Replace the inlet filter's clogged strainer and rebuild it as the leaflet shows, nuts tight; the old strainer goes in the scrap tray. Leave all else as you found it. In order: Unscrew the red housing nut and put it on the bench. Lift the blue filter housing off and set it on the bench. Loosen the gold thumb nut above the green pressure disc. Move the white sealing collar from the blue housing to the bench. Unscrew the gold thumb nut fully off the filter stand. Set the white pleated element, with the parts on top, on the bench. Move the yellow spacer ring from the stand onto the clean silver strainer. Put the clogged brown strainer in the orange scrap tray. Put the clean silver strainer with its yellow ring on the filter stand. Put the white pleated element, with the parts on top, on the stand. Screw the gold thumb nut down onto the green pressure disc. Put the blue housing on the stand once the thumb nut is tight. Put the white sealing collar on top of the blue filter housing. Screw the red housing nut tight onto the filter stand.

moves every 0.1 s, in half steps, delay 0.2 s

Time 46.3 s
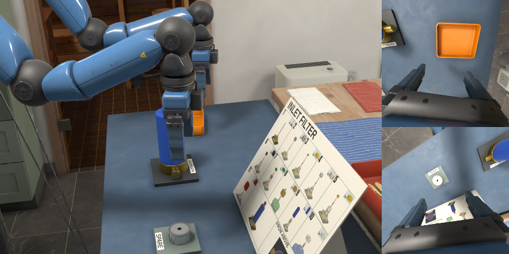C526 R487616475500600500517500599094e412581488 L501634602500600500517500599094e422587603

hold
B500497502
B501488507
B501475515
B502463522
R498502488 B503454527
B504447531
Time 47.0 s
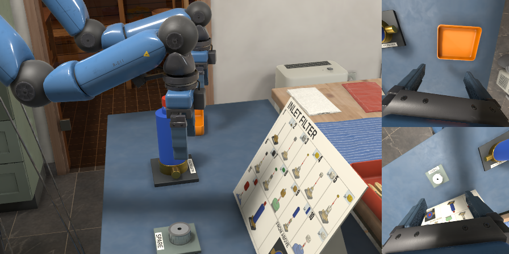C526 R489615474500600499514501599094e413581485 L499634601500600499513501599094e420587600

B504443533
B504443534
B504445533
B504450531
B503457527
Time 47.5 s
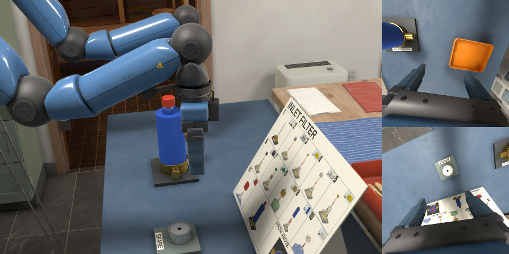C526 R496616459500600500502500600094e419581464 L490634587500600500501500600094e413587579

B502466521
B501477514
B501489506
hold
hold
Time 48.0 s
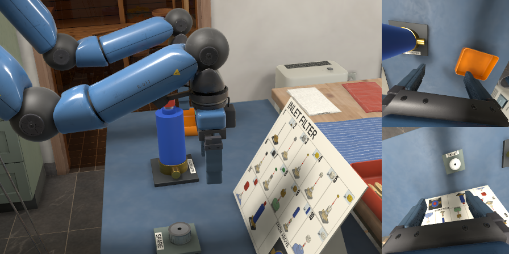C526 R502616452500600500493500600094e425581449 L486634578500600501493499600094e408587563

hold
hold
hold
hold
hold
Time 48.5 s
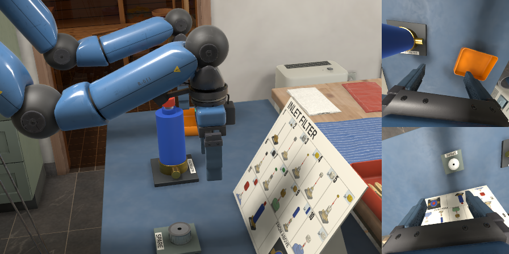C526 R501615454500600500493500600094e425581449 L486634580500600500493500600094e408587563

hold
hold
R498502520500510500466 L492500500498488496500
R495504538500520500500 L484500494498476492500
R493506554500528500500 L478500490496468490500
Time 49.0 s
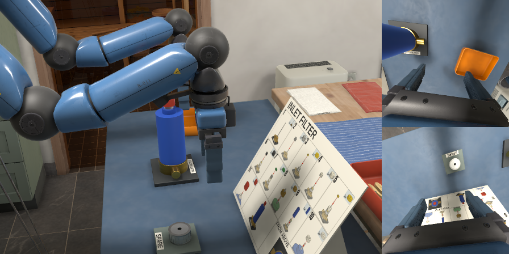C526 R501616453500600500495500600094e425581448 L486634579500600500492500600094e408587562

R491506566500534500500 L476498487494466490500
R490506576500538500500 L478498490494466490500
R492504580500538500500 L480500490492466490500
R494502580500538500500 L480500490488468490500
R492500580500538500500 L480498490486468492500
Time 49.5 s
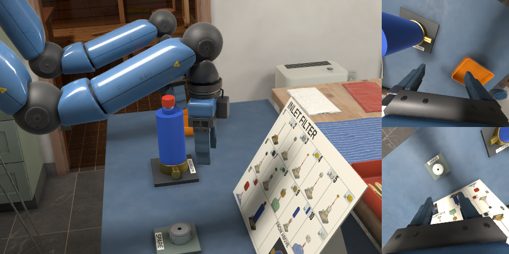C526 R499618471500600500525500597060e424581455 L480634576510599497463506593094e399591561

R488498578500538500500 L480498490486468494500
R486494578502538498500 L478498490486468494500
R486492578502538498500 L480498490484468494500
R482490576500538500500 L480496492482470494500
R480490576500538500500 L482496492482470496500
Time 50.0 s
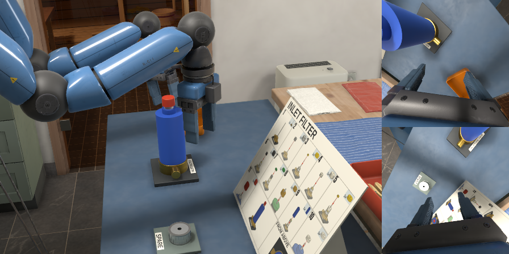C526 R497617493500600500557500582060e424579464 L474634574520597489437521575094e389595560

R478488576502538500500 L482496492482470498500
R476486576502538500500 L482498492480470498500
R472486573500538500500 L484496492480470498500
R470486573500538500500 L484496492478472500500
R468486571500538500500 L482496492478472502500
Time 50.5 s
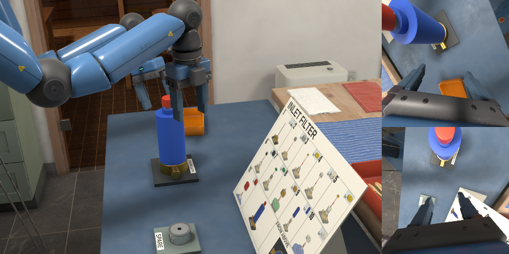C526 R491614513500600500583500556060e424576474 L470633571528594479420535549094e381597558

R464488571500538500500 L482496494478472502500
R464488571502536500500 L484494494478472502500
R467492565502534500500 L486494494476472501500
R469494555500530500500 L486496494476474503500
R477496538500520500500 L484496494476474505500
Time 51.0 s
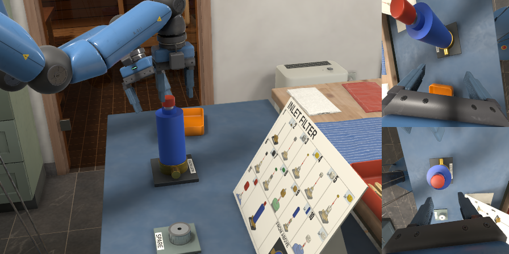C526 R482611533500600500597500524060e422573484 L465631569534588468410541517094e374598557

R485498524500512500500 L486494496476474505500
R492500514500508500500 L486496496476474505500
R496500508502506500500 L486496496476474505500
R498500504 L486496496476476505500
R498500500500500500500 L486496496476476505500
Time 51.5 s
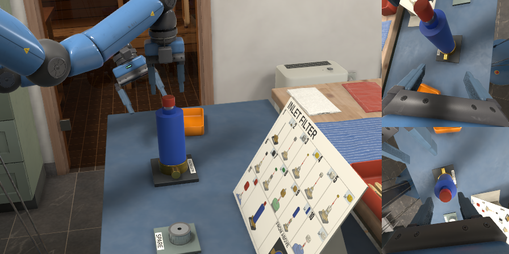C526 R477610542500600500600500509060e420571489 L461631568540581457408537485094e370598556

L488496496476476507500
L488494498474476507500
L488496498474476507500
L488498498474476507500
L488496498474476507500
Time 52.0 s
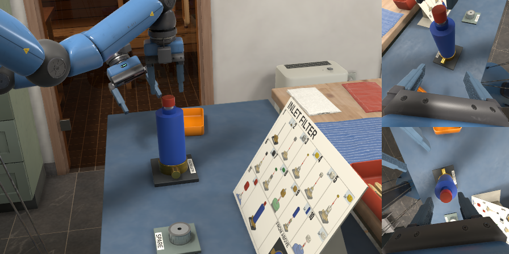C526 R477610542500600500600500508060e420571489 L458629567546573449413524456094e366598554

L488496498476478509500
L488496498478482508500
L490498500482484506500
L494498500486488504500
L498498500492492502500
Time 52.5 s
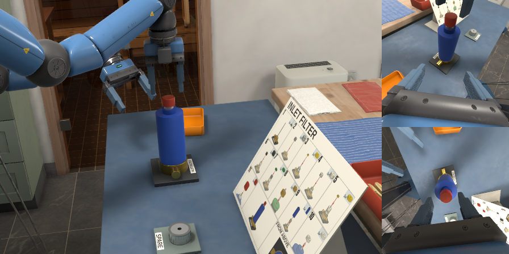C526 R477610542500600500600500508060e420571489 L455628567552564443423505436094e362598551

L498500500496496502500
hold
hold
hold
R500512500500500500485
R502524498
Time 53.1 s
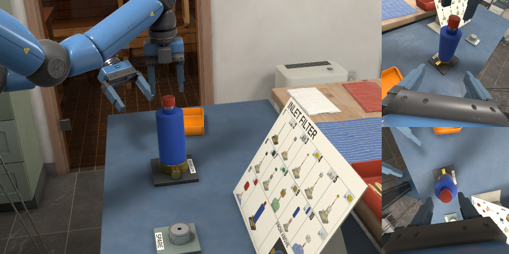C526 R477610542500600500600500508060e420571489 L454628567554562442427500432094e361598550

R502528496
R500526496
R500520498
R500514500
R500510500
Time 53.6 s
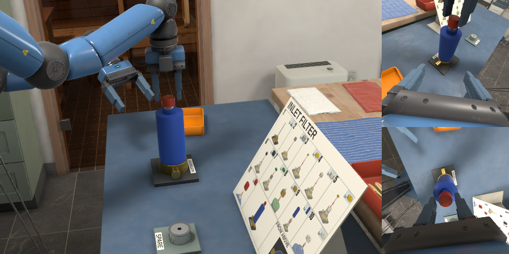C526 R477616541500600500600500508045e419572488 L454628567554562442427500432094e361598550

R500506500
hold
R500500498
R500500498500500500460
R500500500500500500460
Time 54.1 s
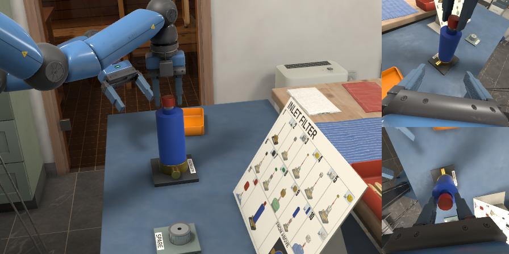C526 R477619541500600500600500508045e419573488 L454628567554562442427500432094e361598550

R500500500500500500460
R500498500500500500461
hold
hold
R500500500
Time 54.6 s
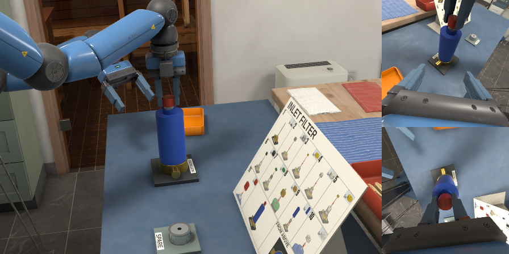C526 R477619541500600500600500508032e419573488 L454628567554562442427500432094e361598550

R500506500500496500500
R500512500500486500500
R500512500500450500500
R500512500500410500500
R500512500500392500500
R500512500500398500500
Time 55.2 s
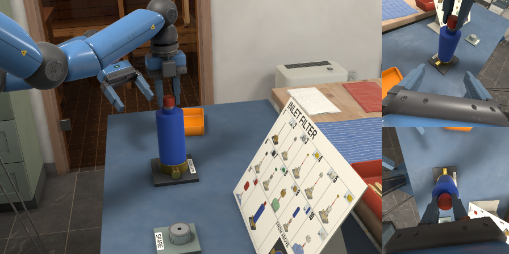C526 R477619541500600500594500534032e419572488 L454628567554562442427500432094e361598550

R500512500500436500500
R500512500500476500500
hold
hold
R500508500500484500500
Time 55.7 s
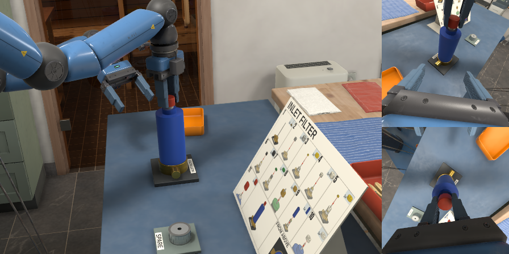C526 R477619541500600500559500581032e419572488 L454628567554562442427500432094e361598550

R500504500500462500500
R500502500500432500500
R500502500500404500500
R500502500500392500500
R502502500500390500500
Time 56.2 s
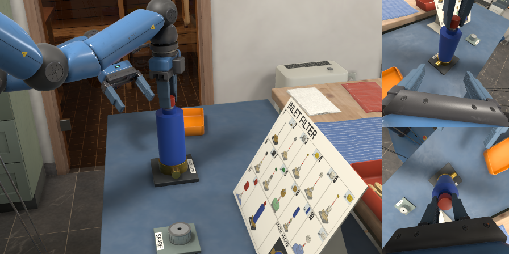C526 R477619541500600500525500597032e419573488 L454628567554562442427500432094e361598550

R502502500500390500500
R500502500500388500500
R500502500500390500500
R500500500500390500500
R500500500500390500500
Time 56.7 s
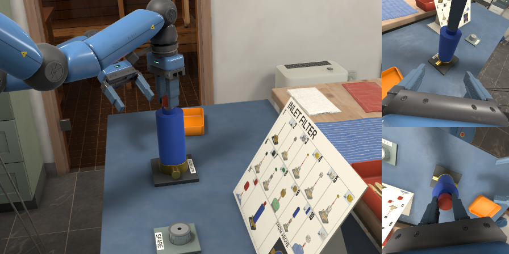C526 R477619541500600500429500570032e419573488 L454628567554562442427500432094e361598550

R500500502500390500500
R500500502500390500500
R500500500500388500500
R500500500500388500500
R500500500500390500500
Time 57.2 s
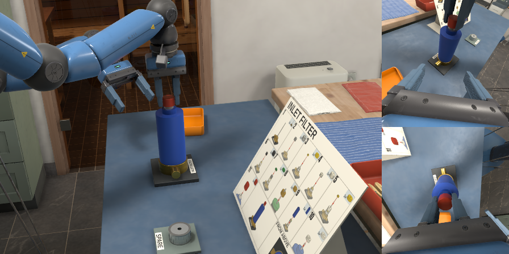C526 R477619541500600500403500474032e419573488 L454628567554562442427500432094e361598550

R500500500500390500500
R500498500500390500500
R500498500500390500500
R500498500500390500500
R500498500500390500500
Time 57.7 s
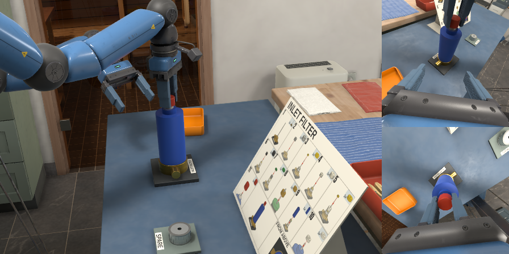C526 R478619541500600500474500403032e419573488 L454628567554562442427500432094e361598550

R500498500500398500500
R500498500500436500500
R500498500500476500500
hold
hold
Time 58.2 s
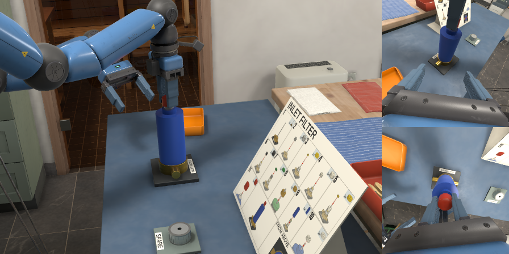C526 R478619541500600500552500414032e419573488 L454628567554562442427500432094e361598550

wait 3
R500496500
hold
hold
R500496498500506500510
R500496498500516500508
R500496500500552500500
R500496500500590500500
R500496500500606500500
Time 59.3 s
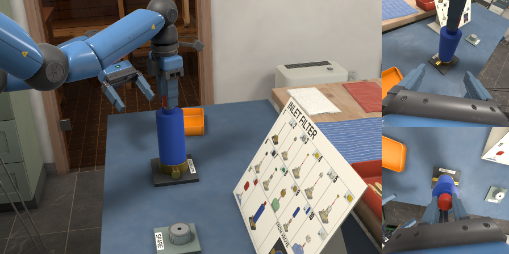C526 R478619541500600500548500412032e419573488 L454628567554562442427500432094e361598550

R498500498500610500500
R498500498500612500500
R500500500500610500500
R500500500500610500500
R500500500500610500500
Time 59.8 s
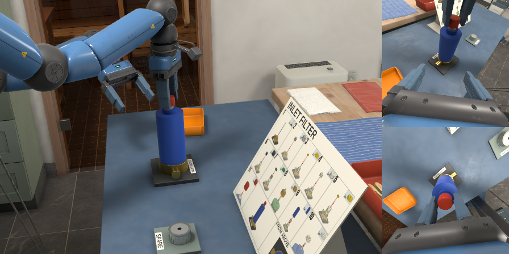C526 R478618541500600500455500411040e419573488 L454628567554562442427500432094e361598550

R498500500500610502500
R498500500500610502500
R500498500500610500500
R500498500500612500500
R500500500500610500500
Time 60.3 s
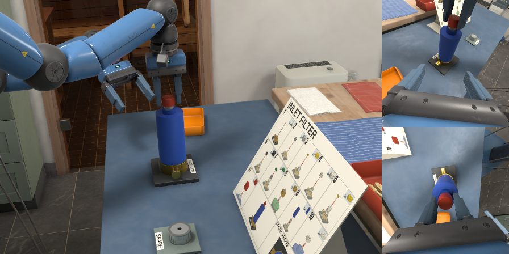C526 R477618541500600500400500493040e419573488 L454628567554562442427500432094e361598550

R500500500500610500500
R500498500500610500500
R500498500500610500500
R500500500500612500500
R500500500500612500500
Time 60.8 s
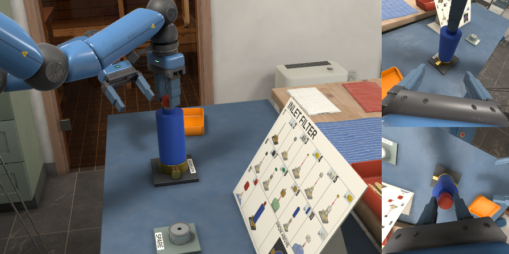C526 R478618541500600500444500583040e419573488 L454628567554562442427500432094e361598550

R500498500500610500500
R498498498500610500500
R498500498500610500500
R500500500500610500500
R500500500500610500500
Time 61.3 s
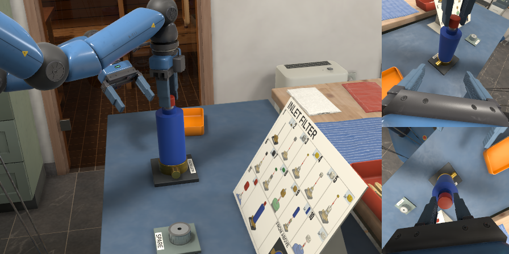C526 R478618541500600500544500590040e419572488 L454628567554562442427500432094e361598550

R500498500500610500500
R500498500500612500500
R500498500500612498500
R500500500500610498500
R500500500500602500485
